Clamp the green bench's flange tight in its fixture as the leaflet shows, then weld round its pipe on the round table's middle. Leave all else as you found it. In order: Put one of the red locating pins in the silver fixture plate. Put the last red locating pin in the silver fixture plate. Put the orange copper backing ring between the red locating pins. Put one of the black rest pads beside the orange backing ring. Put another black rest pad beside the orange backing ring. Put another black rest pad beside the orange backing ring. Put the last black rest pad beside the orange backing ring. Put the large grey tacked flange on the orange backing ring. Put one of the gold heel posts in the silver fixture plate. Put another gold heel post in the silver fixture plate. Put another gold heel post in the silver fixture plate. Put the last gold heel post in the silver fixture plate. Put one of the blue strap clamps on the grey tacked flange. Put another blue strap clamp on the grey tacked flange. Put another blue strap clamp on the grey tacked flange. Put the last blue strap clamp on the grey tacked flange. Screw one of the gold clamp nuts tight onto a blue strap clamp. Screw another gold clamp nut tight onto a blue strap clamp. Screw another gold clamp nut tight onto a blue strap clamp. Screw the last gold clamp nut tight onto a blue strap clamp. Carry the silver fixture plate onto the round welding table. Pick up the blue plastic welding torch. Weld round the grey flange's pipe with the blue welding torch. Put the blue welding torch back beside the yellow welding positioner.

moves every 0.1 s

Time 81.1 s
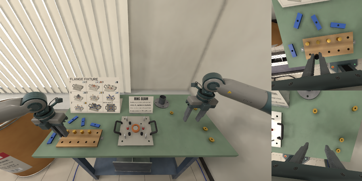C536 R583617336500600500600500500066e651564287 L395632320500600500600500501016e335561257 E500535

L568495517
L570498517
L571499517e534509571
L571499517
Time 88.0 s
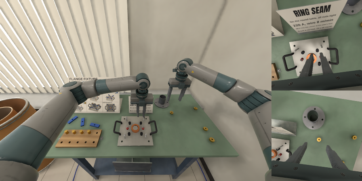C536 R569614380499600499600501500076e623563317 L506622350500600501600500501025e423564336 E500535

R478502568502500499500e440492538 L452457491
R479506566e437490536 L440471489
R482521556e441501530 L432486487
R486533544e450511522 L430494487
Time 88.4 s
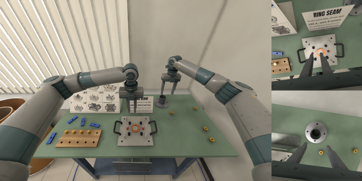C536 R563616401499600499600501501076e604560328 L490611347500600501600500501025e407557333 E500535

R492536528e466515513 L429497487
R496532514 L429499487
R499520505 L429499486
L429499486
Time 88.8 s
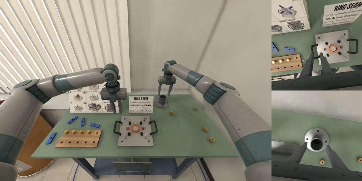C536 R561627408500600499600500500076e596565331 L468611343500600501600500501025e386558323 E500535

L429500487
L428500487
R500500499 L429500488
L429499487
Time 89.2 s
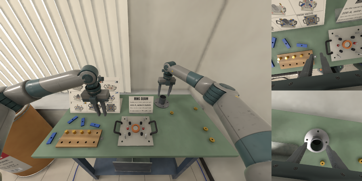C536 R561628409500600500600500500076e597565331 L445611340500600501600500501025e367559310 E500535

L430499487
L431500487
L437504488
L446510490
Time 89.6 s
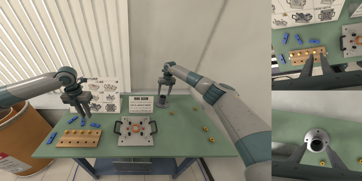C536 R561628409500600500600500500076e597566331 L423611336500600500600500501025e352559292 E500535

L463516493500501501500
L478518496
L491514498
L498508498500500500500
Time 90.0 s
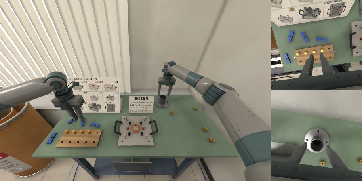C536 R561628409500600500600500500076e597566331 L413617335500600500600500500025e347561284 E500535

hold
R501499498
hold
hold
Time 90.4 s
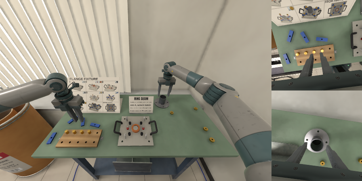C536 R561628409500600500600500500076e597566331 L413618334500600500600500500025e346562283 E500535

hold
hold
R502499498 L502499499
L503498499
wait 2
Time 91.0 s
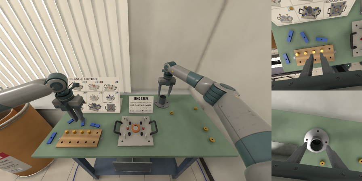C536 R561628409500600500600500500076e597566331 L414617334500600500600500500025e346562283 E500535

L501499499
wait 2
R500507499500500500497
R500516499500500500495
R500527499
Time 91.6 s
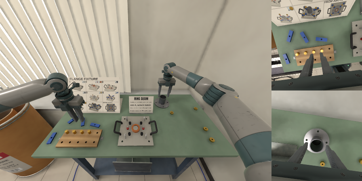C536 R561631409500600500600500500071e597566331 L414617334500600500600500500025e346562284 E500535

R500532499
R501530499
R501524499
R501515498
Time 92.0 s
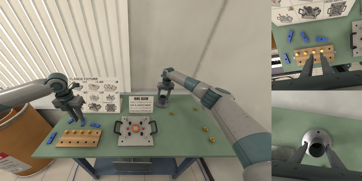C536 R561640409500600500600500500071e596571331 L414617334500600500600500500025e346562283 E500535

hold
hold
R501500499500500500494
R501499499
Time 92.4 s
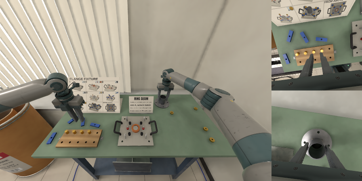C536 R561642409500600500600500500065e596572330 L414617334500600500600500500025e346562283 E500535

hold
hold
R501499499500500500460
R501499498500500500460
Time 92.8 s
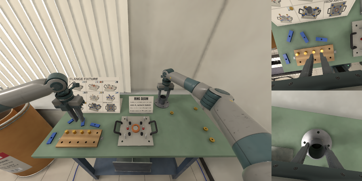C536 R561642409500600500600500500060e596572331 L414617334500600500600500500025e346562283 E500535

R500499499500500500490
R500499499500500500490
R500499499500500500490
hold
R501497499
R501491499
R501483499
R501469498
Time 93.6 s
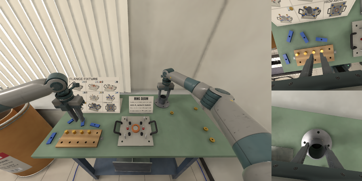C536 R561640408500600499600500500060e596572330 L414617334500600500600500500025e346562283 E500535

R500456497
R500444489
R499445479
R499456464
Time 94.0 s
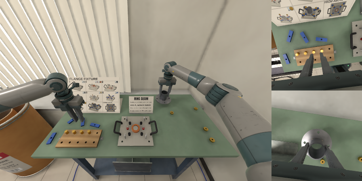C536 R561625405500600500600500500060e599565330 L414617334500600500600500500025e346562283 E500535

R499472452
R499485443
R499491438
R499494437
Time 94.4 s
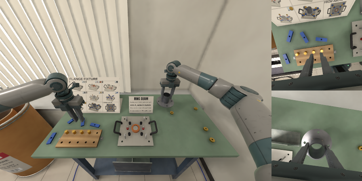C536 R560621388501600501600499500060e612564323 L414617334500600500600500500025e346562283 E500535

R498495437
R495496437
R489497438
R480496442
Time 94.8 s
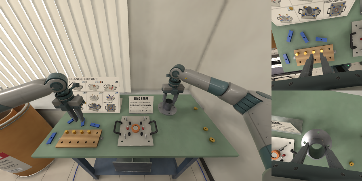C536 R558621369501600501600499500060e623566316 L414617334500600500600500500025e346562283 E500535

R470496447
R460496455
R452497463
R446497471e470501521
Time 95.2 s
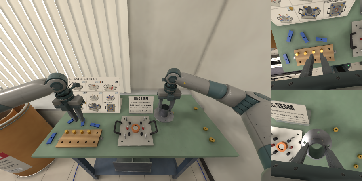C536 R546621356501600500600499500060e622568317 L414617334500600500600500500025e346562283 E500535

R443497476e466492524
R442496478e462490525
R442495479e458493525
R442495479e454499524
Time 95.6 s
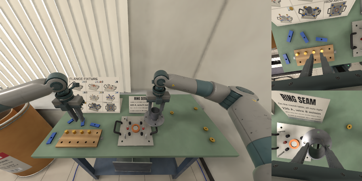C536 R528621349500600500600500500060e610566325 L414617334500600500600500500025e346562283 E500535

R442495480e451500523
R442496480e451501521
R443497480e450501519
R446504481e451505516
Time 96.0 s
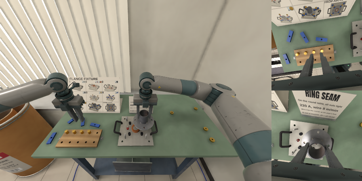C536 R510621343501600500600499500060e595566332 L414617334500600500600500500025e347562283 E500535

R453511483e456510512
R467518487e468513507
R481518492e482513503
R493512496e494510500
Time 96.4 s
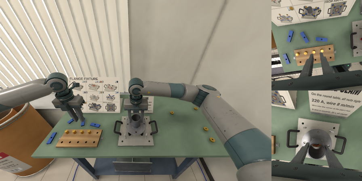C536 R499628340500600500600500500060e584570335 L414617334500600500600500500025e347562283 E500535

R499505498e498504500
Re500501500
R501496499501501500500
hold
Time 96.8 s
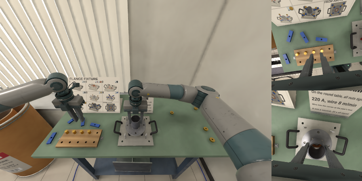C536 R499629340500600500600500500060e583571334 L414617334500600500600500500025e347562283 E500535

hold
R501496498500500500500
R501497499
R501499499
R501501499
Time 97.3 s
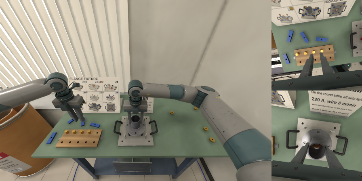C536 R499629340500600500600500500060e583571334 L414617334500600500600500500025e347562283 E500535

R501502499500501501500
R501503499
R501503499
R501503499500500500500
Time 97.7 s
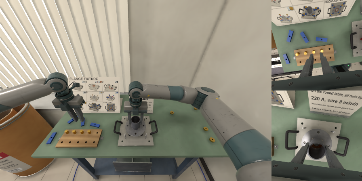C536 R499632340500600500600500499060e583573334 L414617334500600500600500500025e347562283 E500535

R501503499
R501503499
R501503499
R501502498
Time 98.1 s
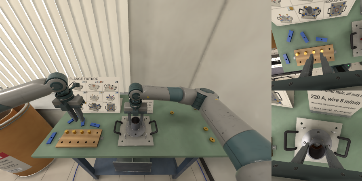C536 R499634340500600500600500499060e583574334 L414617334500600500600500500025e347562283 E500535

R501502498
R501501498
hold
hold
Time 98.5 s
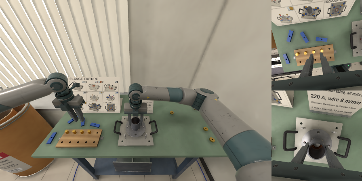C536 R499635340500600500600500499060e583575334 L414617334500600500600500500025e347562284 E500535

R501496499
hold
hold
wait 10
R501499499500500500514 L506493497500500500503
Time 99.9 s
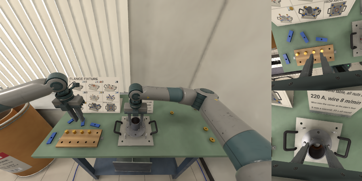C536 R499634340500600500600500499060e583575334 L414617334500600500600500500025e347562284 E500535

R501499499500500500510 L511492496500500500506
R501502498 L519505493
L523526492500499501503
R501496498 L520545493
